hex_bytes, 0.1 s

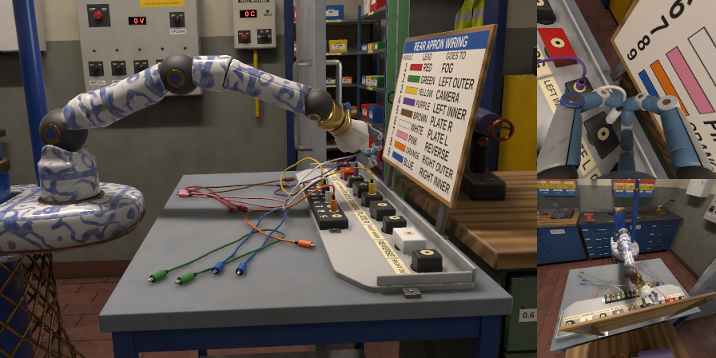R 271 245 1308, 64 59 50, 65 -7 -76, 3, tips 0 -14 133, 2 2 133, -10 7 132. Base. Camera 1203, -1 22 97, 100 3 0

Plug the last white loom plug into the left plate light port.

7EB8047F47F58687EDFFF800800800800800800800800800800800800
